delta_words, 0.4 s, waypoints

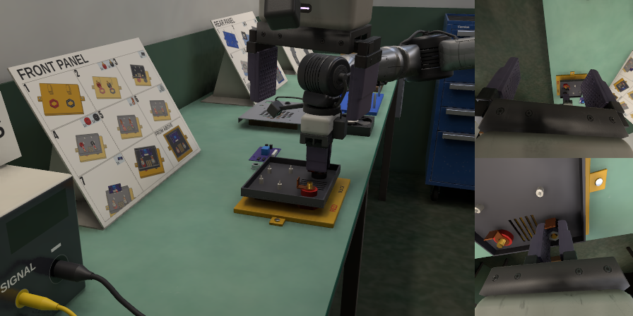R 158 351 934, 0 100 0, 39 0 92, 16. L 71 116 501, -1 100 5, -84 -4 55, 94. Camera 410, 0 34 94, 100 0 0

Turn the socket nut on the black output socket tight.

R left 1 away 2 tipaway 0 open 15 L away 1 tipaway 0
